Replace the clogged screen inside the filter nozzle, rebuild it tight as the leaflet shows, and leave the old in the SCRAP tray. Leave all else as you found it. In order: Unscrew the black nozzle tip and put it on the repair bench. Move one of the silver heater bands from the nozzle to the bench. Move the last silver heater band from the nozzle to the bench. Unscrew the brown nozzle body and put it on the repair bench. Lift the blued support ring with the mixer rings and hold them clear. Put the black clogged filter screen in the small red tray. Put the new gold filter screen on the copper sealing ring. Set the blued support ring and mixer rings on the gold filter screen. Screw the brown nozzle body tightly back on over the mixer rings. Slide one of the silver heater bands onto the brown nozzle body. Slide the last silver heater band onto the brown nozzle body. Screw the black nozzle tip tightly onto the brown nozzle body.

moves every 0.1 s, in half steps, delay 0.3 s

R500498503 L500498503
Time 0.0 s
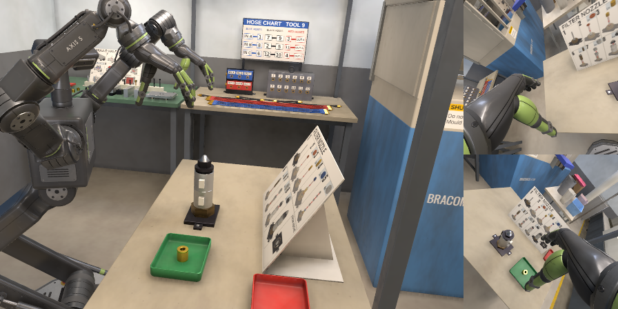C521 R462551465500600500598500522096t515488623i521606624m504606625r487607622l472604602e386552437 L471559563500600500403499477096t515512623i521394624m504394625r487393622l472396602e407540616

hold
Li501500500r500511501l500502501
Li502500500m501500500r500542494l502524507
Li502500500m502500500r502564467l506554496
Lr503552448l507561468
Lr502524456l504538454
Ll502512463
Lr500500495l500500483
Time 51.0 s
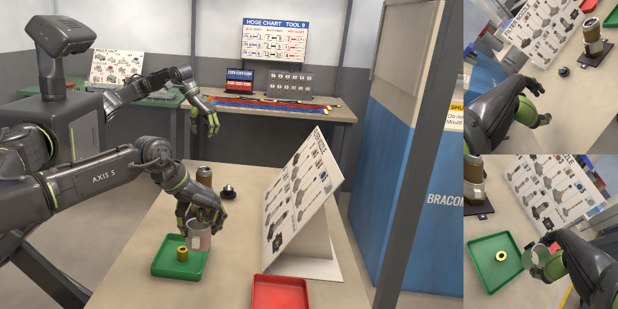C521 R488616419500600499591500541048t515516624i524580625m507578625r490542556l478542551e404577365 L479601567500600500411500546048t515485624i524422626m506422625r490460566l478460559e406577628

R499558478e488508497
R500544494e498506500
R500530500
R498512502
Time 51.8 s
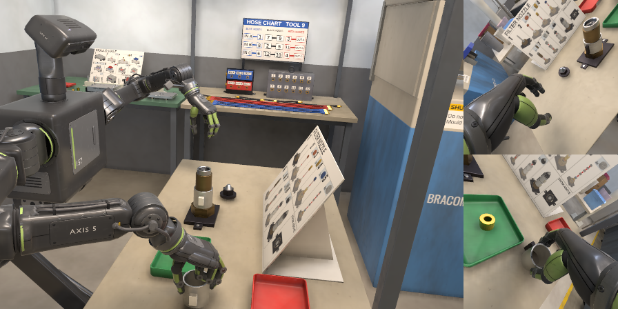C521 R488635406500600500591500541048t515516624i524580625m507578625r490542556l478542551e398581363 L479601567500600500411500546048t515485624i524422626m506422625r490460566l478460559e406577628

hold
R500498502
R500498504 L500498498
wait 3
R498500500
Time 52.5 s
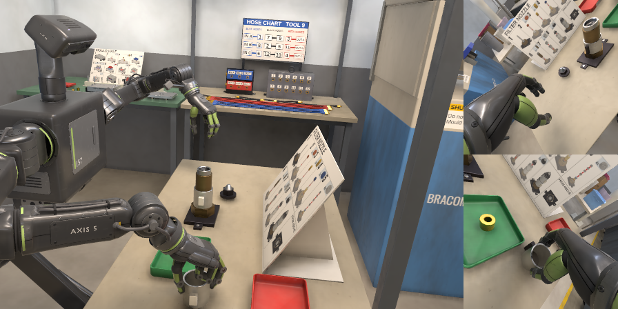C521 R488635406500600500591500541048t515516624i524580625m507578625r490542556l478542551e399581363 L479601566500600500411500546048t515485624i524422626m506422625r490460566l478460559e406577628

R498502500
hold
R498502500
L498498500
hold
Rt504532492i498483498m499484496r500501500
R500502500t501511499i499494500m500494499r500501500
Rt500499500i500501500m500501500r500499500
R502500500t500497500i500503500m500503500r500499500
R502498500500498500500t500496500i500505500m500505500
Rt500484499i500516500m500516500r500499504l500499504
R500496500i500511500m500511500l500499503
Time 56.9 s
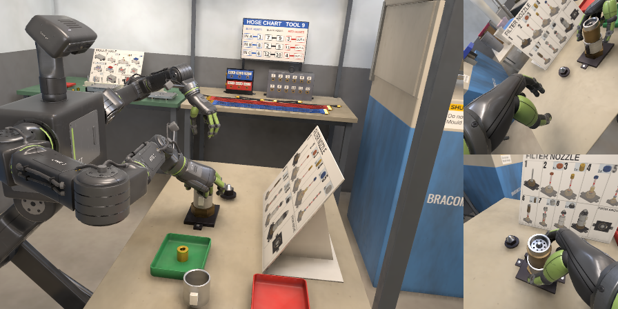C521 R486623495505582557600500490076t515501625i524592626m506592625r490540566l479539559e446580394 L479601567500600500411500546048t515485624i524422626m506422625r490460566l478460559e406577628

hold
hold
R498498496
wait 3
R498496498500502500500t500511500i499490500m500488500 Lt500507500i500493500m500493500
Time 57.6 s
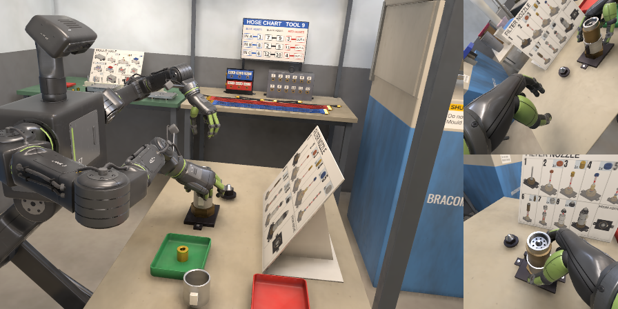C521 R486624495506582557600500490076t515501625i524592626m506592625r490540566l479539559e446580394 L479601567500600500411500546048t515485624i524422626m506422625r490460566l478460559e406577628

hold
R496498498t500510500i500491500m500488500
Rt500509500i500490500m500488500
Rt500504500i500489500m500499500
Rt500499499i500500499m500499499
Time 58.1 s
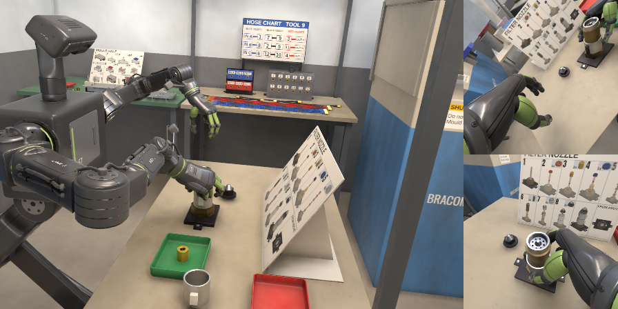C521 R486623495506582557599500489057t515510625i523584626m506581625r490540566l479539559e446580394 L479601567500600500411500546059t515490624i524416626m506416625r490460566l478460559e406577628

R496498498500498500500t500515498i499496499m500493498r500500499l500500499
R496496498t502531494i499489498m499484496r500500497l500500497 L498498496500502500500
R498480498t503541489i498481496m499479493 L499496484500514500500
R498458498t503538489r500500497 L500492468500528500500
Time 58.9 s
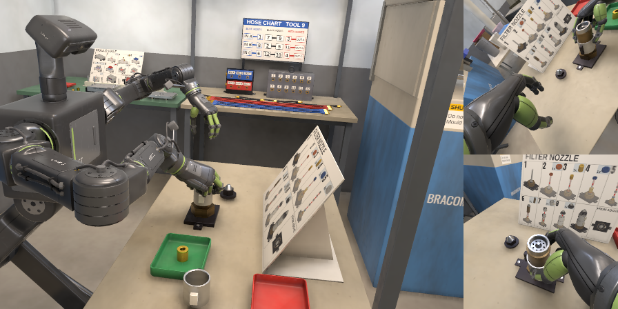C521 R486618495506582557600500490049t515515624i523578625m506579625r490540562l479540556e446576394 L479600562500600500419500559061t515491624i524415626m506415625r490460566l478460559e410572627

R498418498r500501497l500500498 L503484410500580500500
R498420496 L503486410500580500500
R502422492t504541487r500501498l500501498 L505488412498580500500
R509428484e486466495 L505486412498580500500e594474419
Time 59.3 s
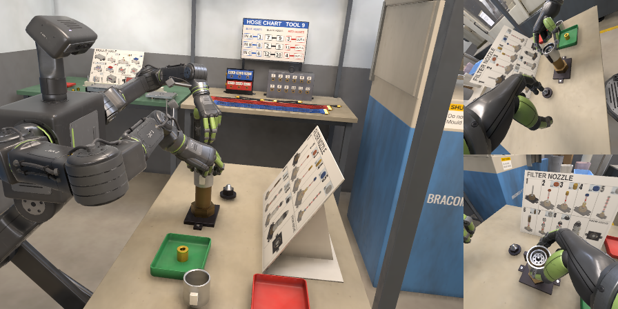C521 R486602495506582557599500490049t515514625i524578625m507579625r490540559l479540553e444566394 L481598545500600500463499593061t515491624i524415626m506415625r490460566l478460559e426560619

R524456465r500501498e479486479 L505486412500580498500e591476407
R537488444e476512465 L505486412500580498500e589484395
R548522427e474534457 L505488412500580500500e584492383
R552544425e474544457 L505488412500578500500e576498374
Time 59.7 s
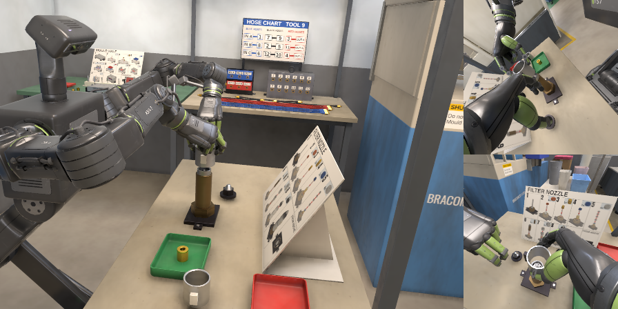C521 R488587493506582557600500490049t515514625i524578625m507578625r490541557l478541551e441559393 L483595526499600500522500598061t515491624i524415626m506415625r490460566l478460559e446554602

R546564431e476548463 L504494418500574500500e561502373
R539576442e480550469 L504506426500568500500e546510379
R530588456e485550479 L501534448500550498500e533522412
R522596469e489550485 L500560468500532498500e521532449
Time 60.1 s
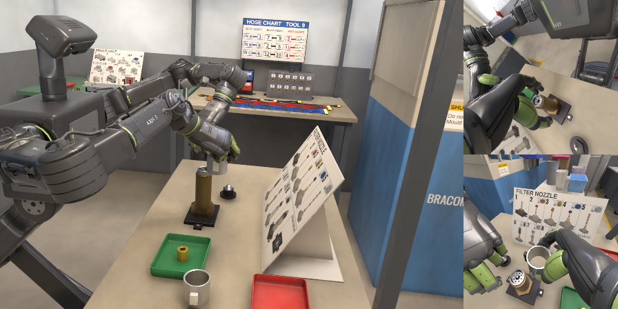C521 R499593478505582557600500490049t515514625i524578625m507579625r490542556l478541551e436568384 L485593507500600500572500569061t515491624i524415626m506415625r490460566l478460559e462553576

R513598483e494550492 L499572490e515532479
R508596494e498548496 L500570500500504500500e504518498
R502584500502500500500e500542500 L498554504e506528504
R498566500 L498534502
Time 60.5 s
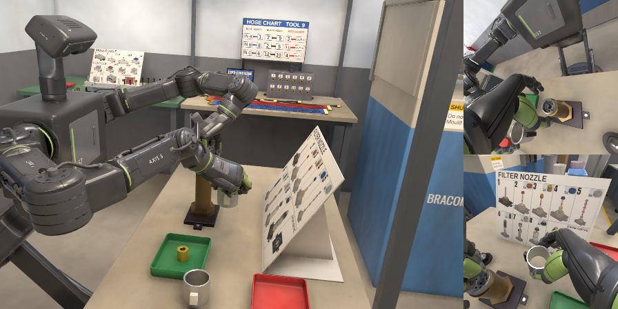C521 R505613468505582557600500490049t515514625i524578625m507578625r490542556l478541551e433578381 L485602496500600500591500542061t515491624i524415626m506415625r490460566l478460559e467559563

R496548500 L498518500
R498530502t505541487r499501500
R498512502 L496498502
hold
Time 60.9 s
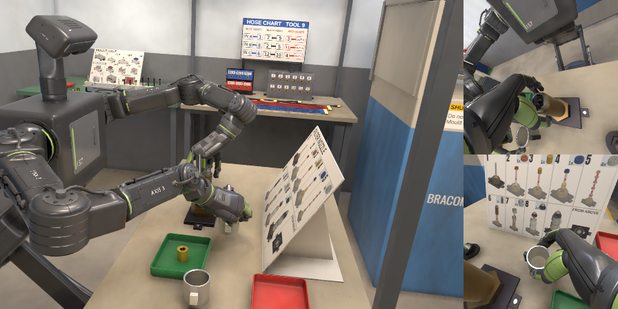C521 R505631468505582557600500491049t515514625i524578625m507578625r490542556l478541551e433586380 L486613496500600500591500541061t515491624i524415626m506415625r490460566l478460559e469563564

hold
hold
Rt502522496i499489498m499488497 Lt500487500i500511500m500512500
Rt499500500i500499500m500499500 L500498502t500486500
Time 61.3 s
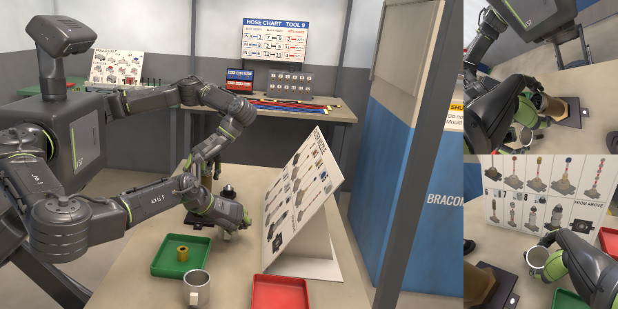C521 R505634468505582557600500490049t516514625i524578625m507578625r490543556l478541551e433587381 L485613496500600500591500541061t515491624i524415626m506415625r490460566l478460559e469563564

Rt500498500i500502500m500502500 L500498504498498500500t500487500i500512500m500512500
R498496502t500497500i500504500m500504500 Lt500500499i499502500m500501500
R498496502500498500500t500491499i500511500m500510500r500499502l500499501 L496498504500498500500t501486497i499506498m500506498r500500499l501500499
R498494502t499490499i500512500m500512500r500498504l501497503 L498498502500492500500t503470492i498514497m500513495r500500497l501500497
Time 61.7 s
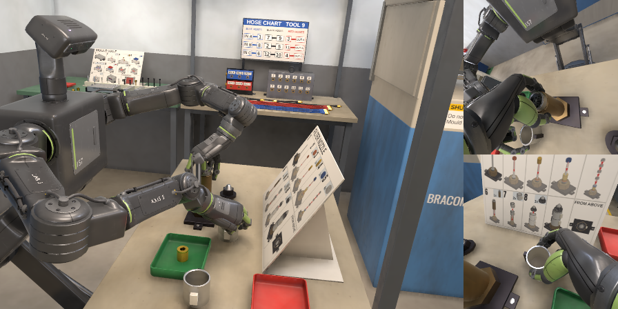C521 R505634468505582557600500490053t516511625i524579625m507579625r490543556l478541551e433587381 L486613496500600500591500542043t515482625i524424626m506425626r490460566l478460559e468563564

R498482500t499494500i500506500m500506500r500499503l501498505 L498498502500454500500t505460486i498519495m500518493
R498462500t499500500r500499506l500499503 L498496502500414498500r500500497e476482575
R494436498496498498500i500498500m500498500l500500502 L496496502500394498500t508460485i497521494m499520493r500500497l501500498
R486422491494496500500r500499505l500501503 L498496500498390500500t512461486i496520495m499522493l501499498e458462580
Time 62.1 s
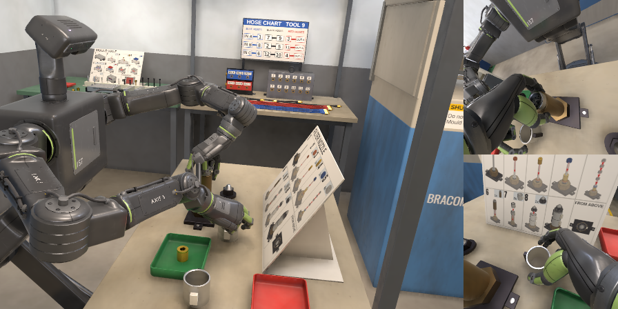C521 R505633467505582558600500491073t515502624i524590625m507591625r490541559l479539554e433587381 L486614497500600500584500554040t512481624i525426625m506426625r490460563l479460557e468563568

R469426474488492501500t500501500r500500502 L500496500498392500500t513461486r500500497l500499498
R454438458480488501500r500500502l500500503 L498498500500394500500m500521493r500499497l500500498e450430543
R447456453476486501500 L496498500500404500500
R448470455476486499500l501500501 L496498502500418498500i497521494r500499497l500499498e451402485
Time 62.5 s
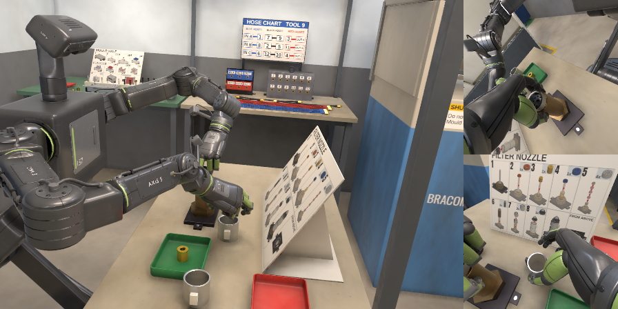C521 R502618465503584554600500494069t515504624i524589625m507589625r490540565l478540557e430579378 L486613497500600500522500598039t513480624i525426625m506426625r490460561l479460554e459555585

R452478458478486499500l501500501 L496500500500426498500
R458482464482488501500 L496500500500438500500
R466486470486490501500 L496500500500450500500m499519493r500499499l500499499e447402415
R471488475488492499500e475486487 L498500502502454500500e445410403
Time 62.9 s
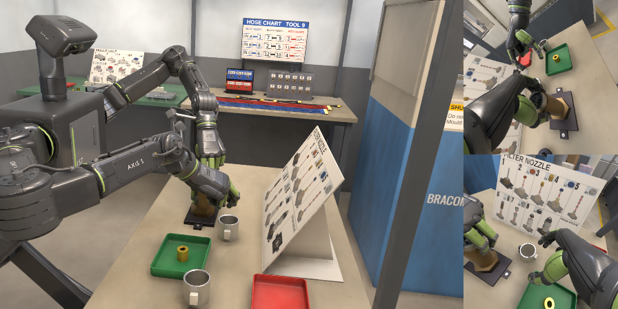C521 R492611455499592539600499504069t515505624i524588625m507589625r490540566l479539559e422573373 L486613497500600500459500591039t515480624i525426625m506426625r490459557l478459552e449535583

R471486475488492499500 L498500502502454500500e456436416
R469484474488492499500 L498500502502454500500r499499499e471462437
R464484472484492499500 L498500504502448498500e482478453
R460482468482490499500 L498500504502440498500e498494470
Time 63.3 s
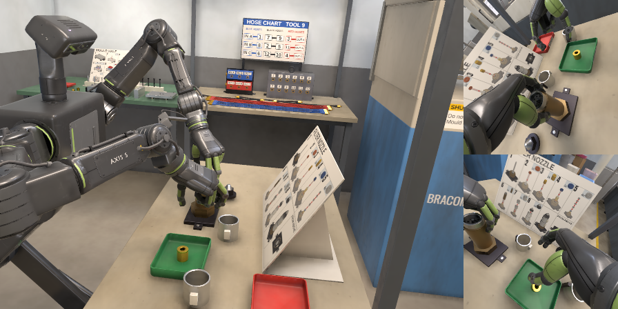C521 R485609448497595530599500511069t515505624i524588625m507589625r490540566l479539560e416571370 L486613496499600499430500572039t514480624i525426625m505426625r490458556l478458551e438518566

R458480464482488497500 L498500502502436498500e517508483
R450480461480486495500 L500500502502424500500e533520482
R441476451474484495500 L500500502502406500500e548534469
R445478453476486495500 L500500502502394498500e562548459
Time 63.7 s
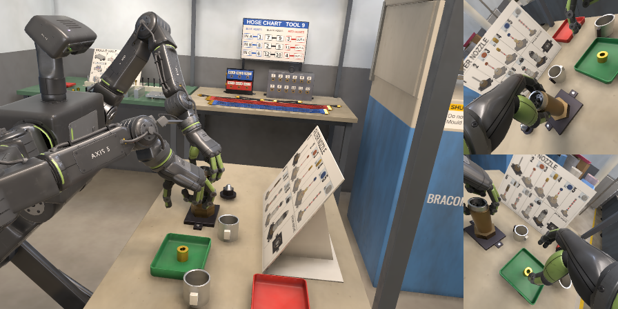C521 R477605440497598518598500518069t515505624i524588625m507589625r490540566l479539560e408570367 L486613496500600499407500537039t515480624i525426625m505426625r489458556l478458551e437516560

R458482464482490497500 L500500500502390498500e570562452
R475490481490494499500 L500498500502390500500e571574450
L502498502502390500500e557566443
L502500502502390500500
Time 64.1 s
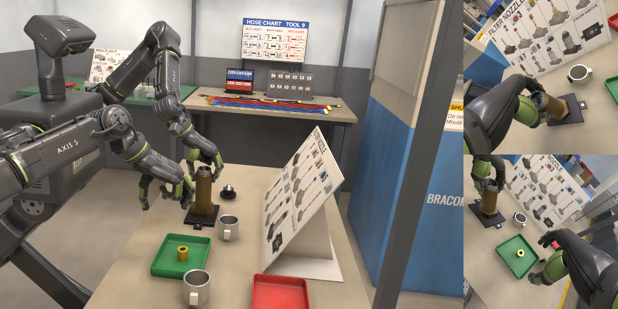C521 R466601430500600502596499527069t515505624i524588625m507589625r490540566l479539560e397571364 L485613496500600499406500465039t515480624i525426625m505427625r489458556l478458551e449525553

R500498502 L500498502502390500500
L500498502502390500500
L502498502502390500500e526554465
L500498504502418500500
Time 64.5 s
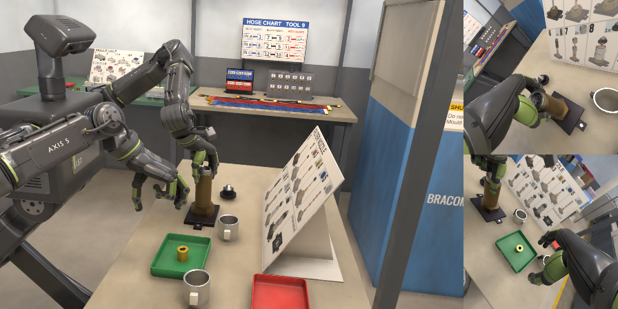C521 R465601429500600500596500528069t515505624i524588625m507589625r490540566l479539560e396571364 L485613496500600499460499408039t515480624i525426625m505427625r489458556l478458551e457536541

L500498504500462502500
hold
hold
hold
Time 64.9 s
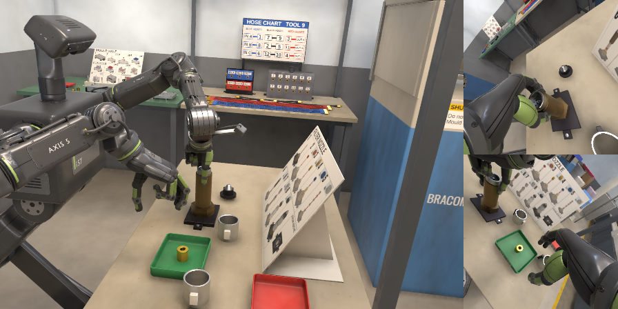C521 R465601429500600500596500528069t515505624i524588625m507589625r490540566l479539560e396571364 L485613496500600499516499401039t515480624i525426625m505427625r489458556l478458551e461543537

hold
R498498506
hold
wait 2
Lt504470492i497516497m501513496
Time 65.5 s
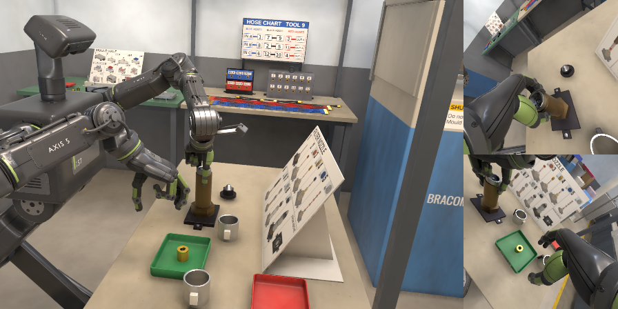C521 R465601429500600500596500528069t515505624i524588625m507589625r490540566l479539560e397571364 L485613496500600499517499401039t515480624i525426625m505427625r489458556l478458551e461543537

L500498504502502500500t501491498i499505499m500504499
Lt500501500i500499500m500499500
Lt500503500i501497500m500497500
L498498502t501505500i500495500m500495500r500500501
L498498502500510500500t501507500i500492500m501491500r501502503l500500503
L498498502500552500500t501505500i499496500m501494500r500502506l501502505e486474505
